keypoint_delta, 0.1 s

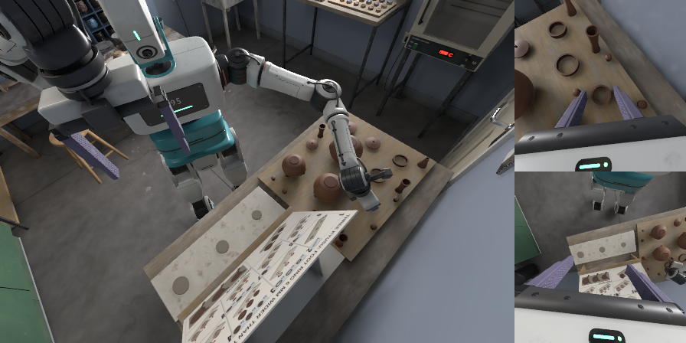R -237 340 260, 0 100 0, 93 0 37, 128. L 339 799 373, 47 87 16, 32 0 -95, 65. Base. Camera 836, -7 84 54, 100 9 0

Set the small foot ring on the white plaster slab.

R500500500 L501505500501500499501500499 B500500500
